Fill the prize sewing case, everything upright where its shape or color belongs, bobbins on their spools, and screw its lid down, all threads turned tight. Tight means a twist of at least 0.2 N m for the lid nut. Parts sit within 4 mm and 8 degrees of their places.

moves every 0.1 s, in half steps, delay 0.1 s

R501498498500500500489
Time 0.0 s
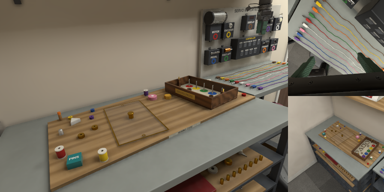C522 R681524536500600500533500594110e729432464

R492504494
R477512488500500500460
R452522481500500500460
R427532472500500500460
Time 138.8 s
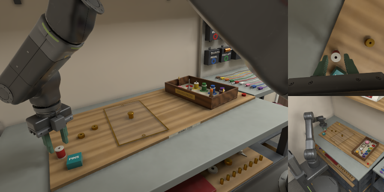C522 R420583362489599507553500585040e489465324

R503512500
R503506500
hold
hold
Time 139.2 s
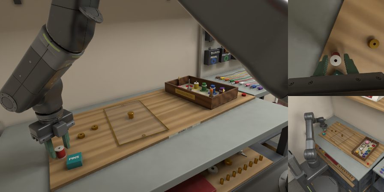C522 R420587363489599507553500585040e487467324

R501498498502500501482
hold
hold
hold
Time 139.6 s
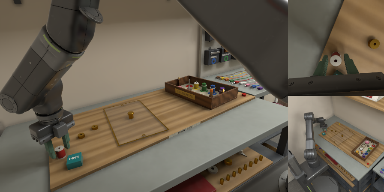C522 R420587362488599508553500585040e487467324

hold
hold
hold
hold
R506484502
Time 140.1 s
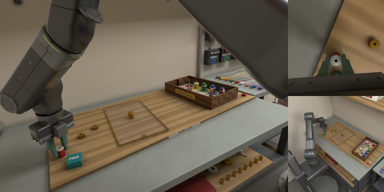C522 R420587362488599508553500585026e487467324

R511472508
R530470526499502502500
R551474549500504500500
R570480570500506500500
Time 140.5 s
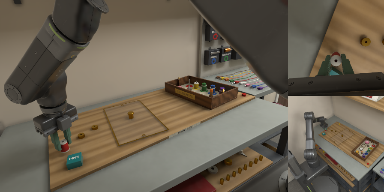C522 R425583367488599508554500584026e490464325

R582484581500506500500
R589488585500506500500
R589488585500506500500
R588488587501508498500
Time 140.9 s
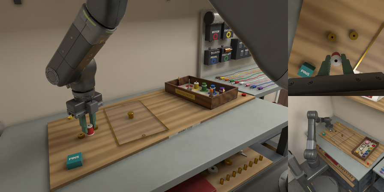C522 R442580384488599508557501582026e499458334

R591488587501508498500
R589486585500506500500
R589486585500506500500
R588488587501506498500
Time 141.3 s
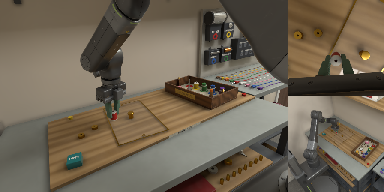C522 R462577403489599508561501579026e509454345

R588488587501506498500
R589488585500506500500
R589488585500506500500
R588488587500508500500
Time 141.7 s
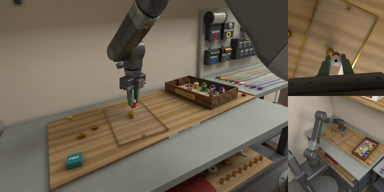C522 R481575422489599508565500576026e519454356

R588488587500508500500
R589488585503506500500
R589488585503506500500
R589488585500506500500
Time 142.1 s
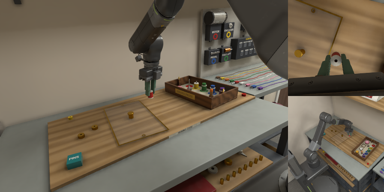C522 R500573441490599509569500573026e529455366

R588488587500506500500
R586490586501506498500
R586488586501508498500
R587488584500508500500
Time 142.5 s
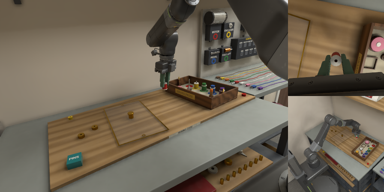C522 R520570460491599510572500570026e539460376

R587488584502506501500
R586488586503506500500
R586488586501506498500
R586488586500506500500
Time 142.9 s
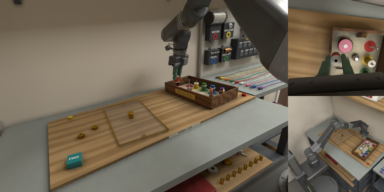C522 R539568479491599510575500566026e548469387

R586492583502506501500
R575500573503506500500
R561508559501504498500
R536516536
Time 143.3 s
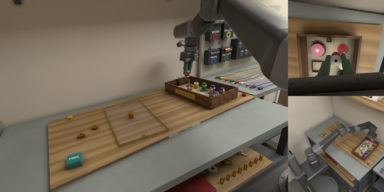C522 R557568496491599511578500563026e558486398

R515522513502502501500
R502514501
hold
hold
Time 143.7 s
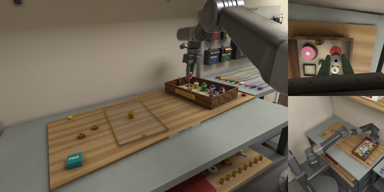C522 R560571499491599511579500562026e560495401

hold
hold
R498498496
R496498495
R496498495
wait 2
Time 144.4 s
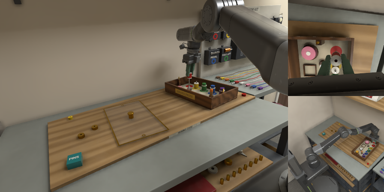C522 R560572499491599511579500562026e560494401

R498504496
R498512496
R498518496
R500522497
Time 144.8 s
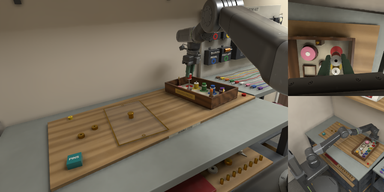C522 R560574499491599511579500562026e560495401

R500532497
R500540497
R500536497
R500528497
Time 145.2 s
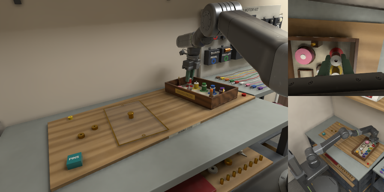C522 R560581499491599511579500562026e560498402

R500516497
R500506497500500500510
R500500497500500500507
hold
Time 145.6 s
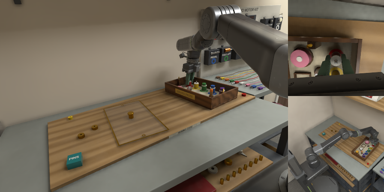C522 R560585499491599511579500562026e560500403

hold
hold
hold
R500478497
R498456496
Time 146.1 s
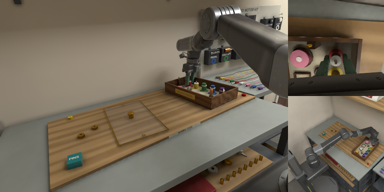C522 R560585499491599511579500562033e560500403

R497438493
R493434490501500498505
R482442477498502499500
R467458460498502499515
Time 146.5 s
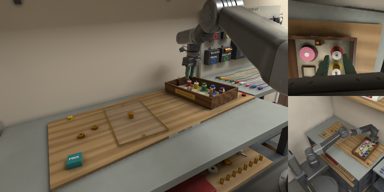C522 R559574498491599511579500562033e559493401

R449476437498504499500
R436488418498506499505
R426496408498506499500
R423498405498506499500
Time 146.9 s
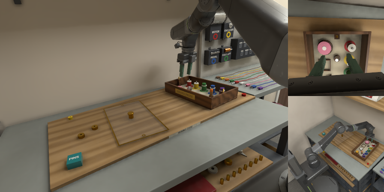C522 R549568486492599510581500559053e554477393

R424500404497506498500
R424502404497506498500
R422502403498506499500
R422500403498506499500
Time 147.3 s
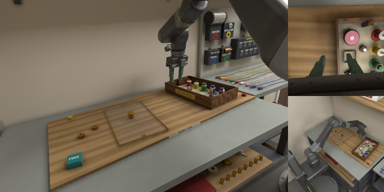C522 R532568466494599509583500555053e545463381

R424500404496506499500
R423502405496506499500
R423502405497506498500
R424500404498506499500
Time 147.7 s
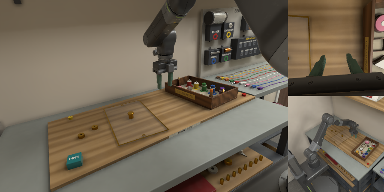C522 R514569445495600508586500551053e536454369

R424502404497506500500
R425502405497506500500
R425502405496506499500
R424502404497506498500
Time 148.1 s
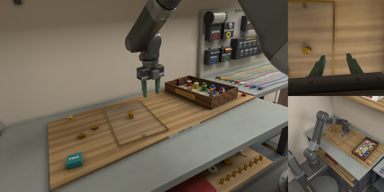C522 R497570425497600507588500547053e527449358

R424502404498506499500
R424500404497506500500
R425500405497506500500
R425502405496506499500
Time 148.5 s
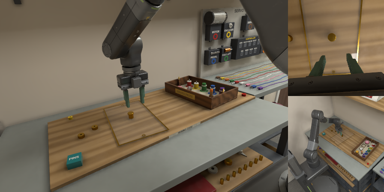C522 R480570404498600505590500543053e519447346

R425502405496506499500
R424502407497506500500
R425502405497506500500
R425502405497506500500
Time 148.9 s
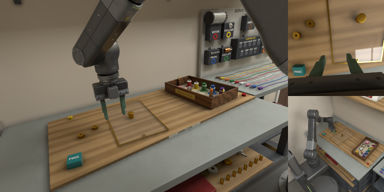C522 R462571384499600503592500539053e511448336

R424500407497506500500
R426502408497506500500
R432506412497504500500
R443510425497504500500
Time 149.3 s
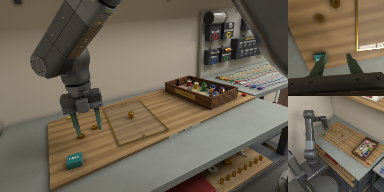C522 R445572364500600502594500534053e502451325

R465516453497504500500
R483520478
R497512493
hold
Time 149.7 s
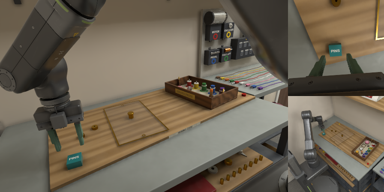C522 R436575353500600500595500532053e497455320

R503498500
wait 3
R504498501
R506498502
hold
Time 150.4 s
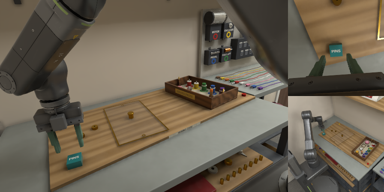C522 R436576353500600500595500532053e496455320

hold
hold
R500508500
R499522502
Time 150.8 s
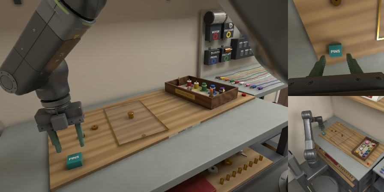C522 R436576353500600500595500532053e496455320

R499538502
R502546501
R503542500
R503528500
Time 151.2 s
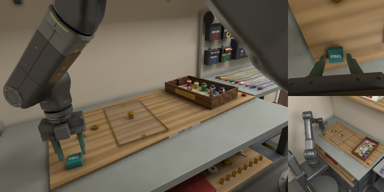C522 R436585353500600500595500532053e493459321

R503514500
R503506500
hold
hold
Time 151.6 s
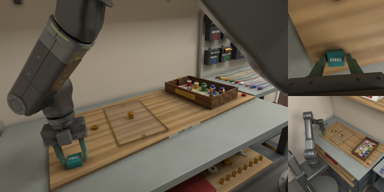C522 R436588353500600500595500532053e491462322

R501498498500500500482
hold
R503498500
hold
hold
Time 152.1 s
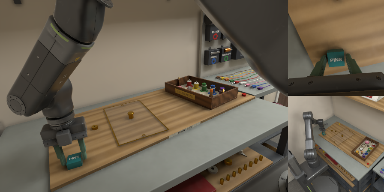C522 R436588353500600500595500532040e490462322

hold
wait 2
R504486501
R508474506500502500500
R527470524500510500500
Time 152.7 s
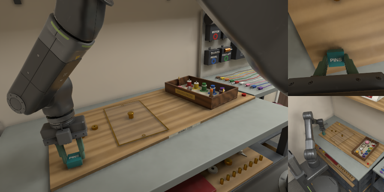C522 R436587354500600500595500532039e491461322

R548472546500516500500
R567478568500522500500
R578482580500526500500
R584486585500528500500
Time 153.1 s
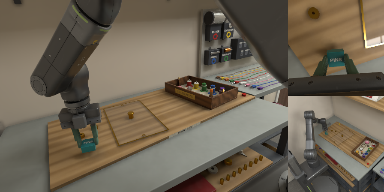C522 R447582365500600500598500519039e497456327

R584486585501528498500
R584488585501528498500
R583486586502528501500
R585486588502528501500
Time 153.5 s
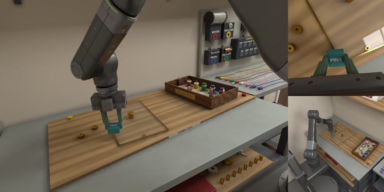C522 R465579384500600500600500497039e507452337

R584486585501528498500
R584488585501530498500
R584486585500530500500
R584486585500528500500
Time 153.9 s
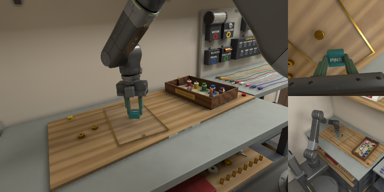C522 R484577402500600500597500475039e517450348

R583486586501528498500
R583488586501528498500
R584488585500528500500
R584486585500528500500
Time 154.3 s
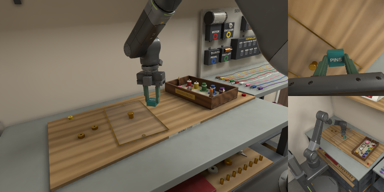C522 R502574421500600499589500455039e526451358

R583486584501528498500
R582488585503528500500
R582488585502528501500
R584486585500528500500
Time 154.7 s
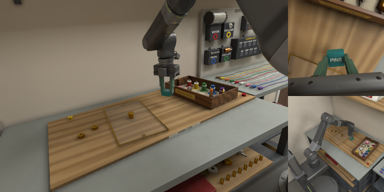C522 R521572440500600500578500437039e536454369

R583486584501528498500
R581488582501528498500
R576492579500526500500
R567502568500522500500
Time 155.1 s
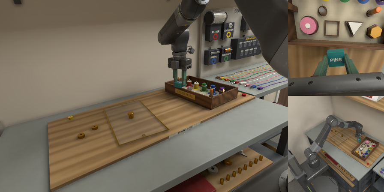C522 R539569458500600499563500422039e546460379

R553516553501518498500
R533534533503512500500
R516548516502506501500
R507548505
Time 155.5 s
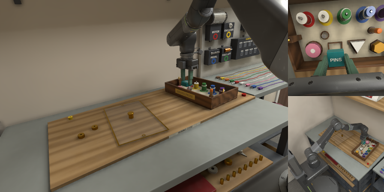C522 R549575469500600500553500415039e551469387

R500540500
R500522497
hold
R500498497
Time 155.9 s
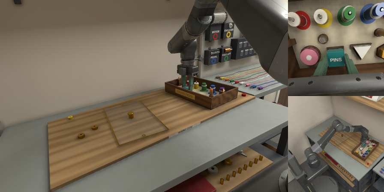C522 R550582469500600500553500415039e551474390

hold
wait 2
R498498496
hold
R497496498
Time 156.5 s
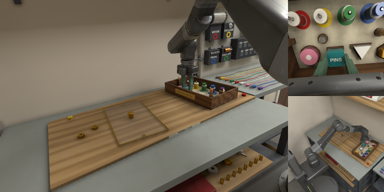C522 R549582469500600500553500415039e551474390

hold
R500498497
hold
R500502497
R498508499
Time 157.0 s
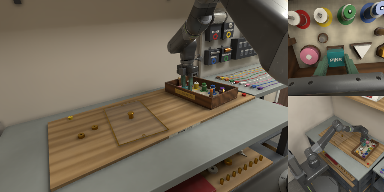C522 R549582469500600500553500415039e551474390

R498512499
R500512497
R501510498
R501506498
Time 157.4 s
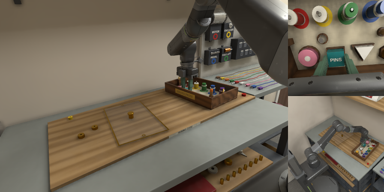C522 R549585469500600500553500415039e551475391

R500502497500500500510
R500500497500500500508
hold
hold
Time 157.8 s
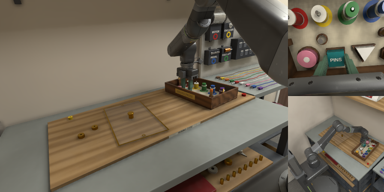C522 R549586469500600500553500415041e551476391

hold
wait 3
R500482497
R502464497
R512454494501500498500
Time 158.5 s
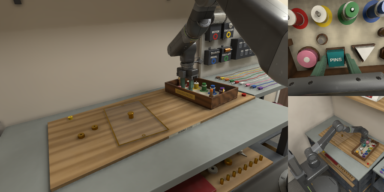C522 R549585469500600500553500415047e551475391

R526454491501500498497
R546464486501498498500
R568474484502496497500
R588484479503496495500
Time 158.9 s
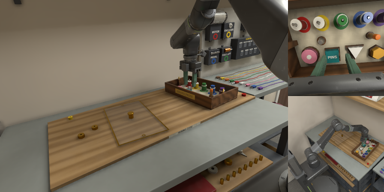C522 R555576467501600500553500415047e554469388

R603490476503494495495
R610492473503494495500
R610494473505494493500
R610494473505494493500
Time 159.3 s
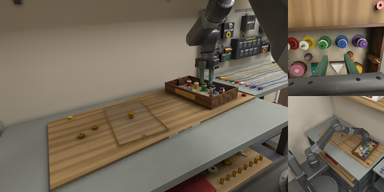C522 R576574462504600503557500418041e565462385

R609494472503494492500
R610494473505494493500
R607496473503494495500
R596500475503496495500
